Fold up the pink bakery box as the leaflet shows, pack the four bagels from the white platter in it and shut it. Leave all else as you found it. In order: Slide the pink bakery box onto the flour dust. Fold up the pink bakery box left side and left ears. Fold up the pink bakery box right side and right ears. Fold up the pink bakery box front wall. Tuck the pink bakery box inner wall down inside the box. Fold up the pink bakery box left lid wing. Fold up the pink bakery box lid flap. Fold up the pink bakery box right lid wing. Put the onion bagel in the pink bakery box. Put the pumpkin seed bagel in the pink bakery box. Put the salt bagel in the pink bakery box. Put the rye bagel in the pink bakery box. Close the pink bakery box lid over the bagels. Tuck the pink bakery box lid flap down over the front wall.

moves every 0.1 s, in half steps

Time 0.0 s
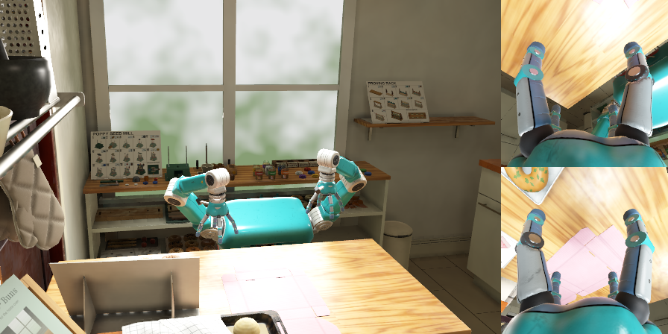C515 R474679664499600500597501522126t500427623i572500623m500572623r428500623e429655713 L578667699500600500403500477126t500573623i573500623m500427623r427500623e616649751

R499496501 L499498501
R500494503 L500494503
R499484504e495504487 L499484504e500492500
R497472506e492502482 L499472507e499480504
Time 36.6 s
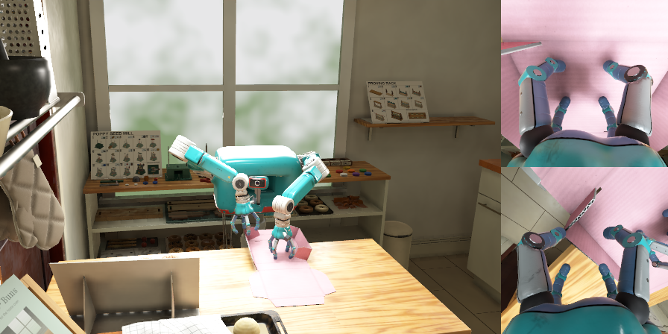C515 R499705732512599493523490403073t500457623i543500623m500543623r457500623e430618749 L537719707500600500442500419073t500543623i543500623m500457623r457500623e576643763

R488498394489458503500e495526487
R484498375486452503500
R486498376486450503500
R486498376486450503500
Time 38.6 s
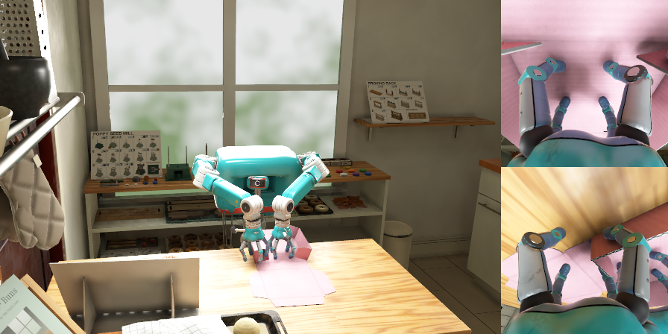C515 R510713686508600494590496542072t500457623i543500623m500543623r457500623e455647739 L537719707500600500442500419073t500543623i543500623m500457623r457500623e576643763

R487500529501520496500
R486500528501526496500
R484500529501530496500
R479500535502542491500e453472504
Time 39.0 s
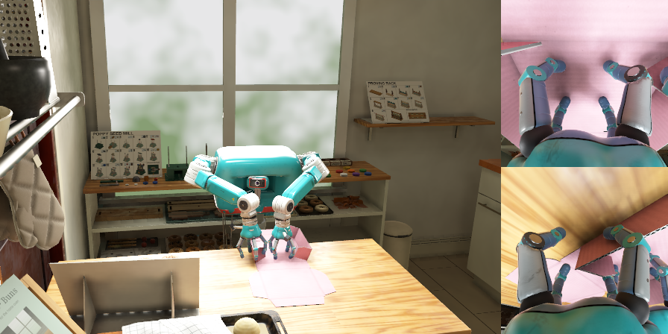C515 R507714693510599493596493525073t500457623i543500623m500543623r457500623e445643739 L537719707500600500442500419073t500543623i543500623m500457623r457500623e576643763

R475502539502556489500
R469502540502566486500 Li498500500
R470504535502568486500
R481500521502546491500m500499499
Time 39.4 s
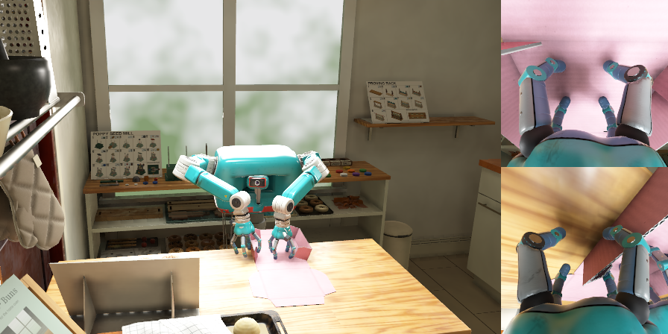C515 R502714700514598489598484486074t500457623i542500623m500545623r457500623e433637741 L537719707500600500442500419073t500543623i543500623m500457623r457500623e576643763

R496496504501514499500
R511482488500478506500i503500500m500497499e516494501
R520464481500454508500 Lm500498500
R522454479500454508500m500497500
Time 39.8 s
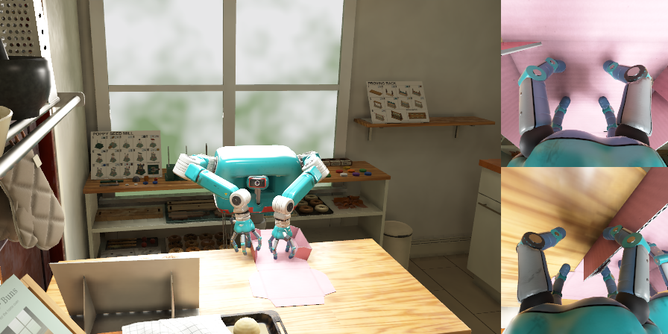C515 R502711700514599490598485490074t500457623i543500623m500544622r457500623e435636741 L537719707500600500442500419073t500543623i543500623m500457623r457500623e576643763

R518452481499464507500i502500500m500497500
R509468487499480504500m500498501 Lr495500501
Rm500500501
hold
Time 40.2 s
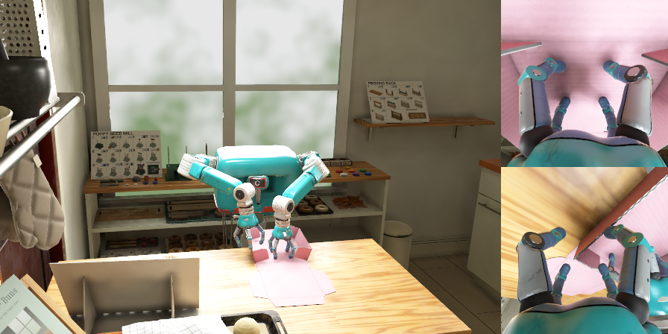C515 R505704697512599492599488508072t500457623i544500623m500542623r457500623e439636740 L537719707500600500442500419073t500543623i543500623m500457623r457500623e576643763

Ri499500500 Lm500499501
hold
hold
R500498500
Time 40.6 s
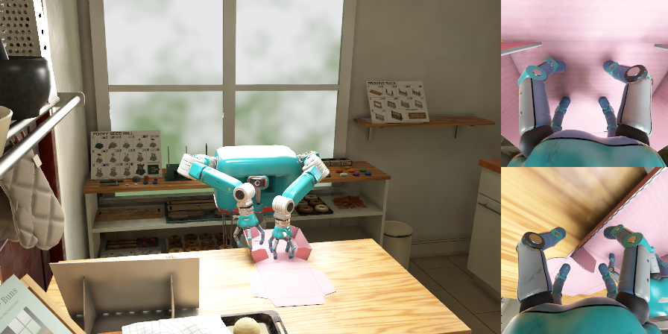C515 R505705697512599492599488507073t500457623i544500623m500543623r457500623e439636740 L537719707500600500442500419073t500543623i543500623m500457623r457500623e576643763

hold
R495494514503504497500t500494500i505500500m500506500r494500500 L500514503t500506500i504500501m500492501r488500501
R484480556514520488500t500488500i511500500m500512500r489500500 L500496503t500514500i515500500m500482500r478500499
R470466595526534480500t500489500e418466522 L500478506500502497500t500522500i527500499m500470498r466500496
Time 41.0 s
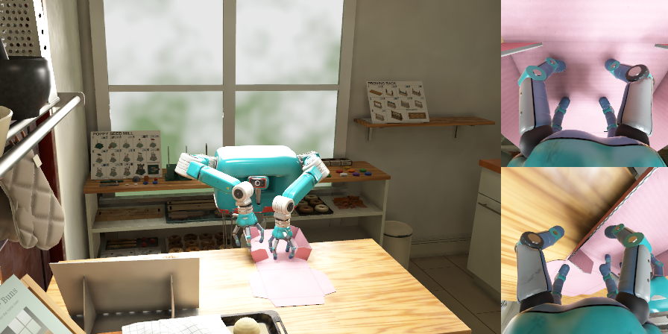C515 R503703702515599495599485500082t500452624i547500623m500547624r453500623e434634741 L537719707500600500442500419084t500548623i546500624m500452624r451500624e576643763

R464458614532540477500 L502460507501502490500t500524500i536500496m500468496r461500491
R464458619532542477500 L508454510502500483500i521500498m500483498r484500498
R466464618530538476500 L509466511503500476500i507500499m500496500r499500501
R469476618530530476500r499500500e407492545 L512476511503500473500i496500502r508500505
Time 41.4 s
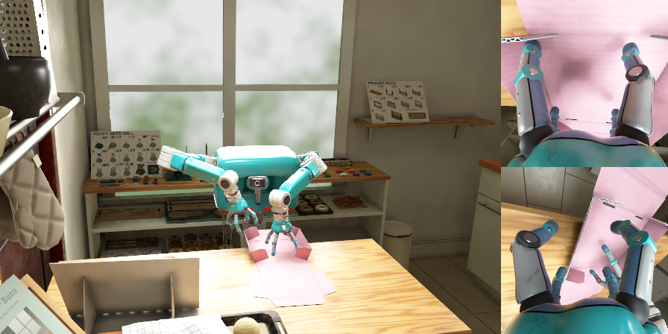C515 R497696724530595508592473470096t500445623i554500623m500555624r446500623e413628749 L538712708509600502442507419126t500572624i577500622m500424621r419500619e573639764

R476498621527512473500e423506540 L513480512504500471500i497500501r507500503
R483518623523494472500 L519482512506500473500
R487534621518484471500 L526486513504502474500i499500500m500501501
R490542618516478471500 L536488514503502479500
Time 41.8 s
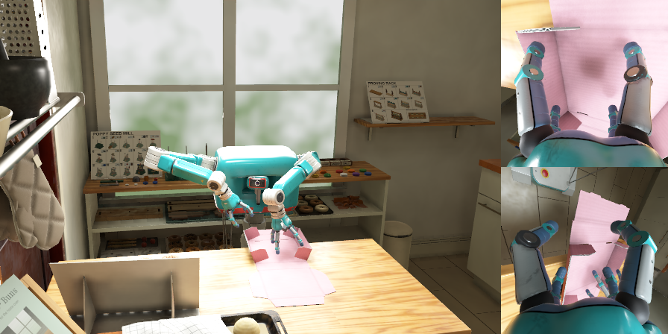C515 R493697750549584522583462459096t500445623i554500623m500555624r446500623e398633757 L542708710529596505444521420126t500573623i573500623m500427623r427500623e567638765

R493546615516476471500e462550512 L542492514502500489500
R495560601514480475500e480556501 L544496511501500496500
R499586564509488484500e497566486 L544498508500500497500
R503594532505494491500e513564477 L539502508
